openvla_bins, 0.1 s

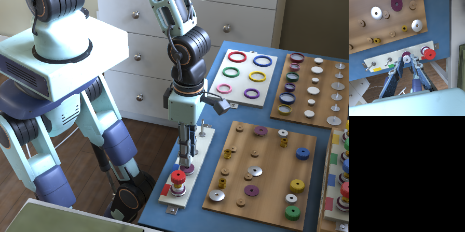R 29 85 1184, 0 79 62, -31 59 -75, 24. Base. Camera 873, 0 -78 -62

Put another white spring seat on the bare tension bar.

128 132 132 128 128 128 22 128 128 128
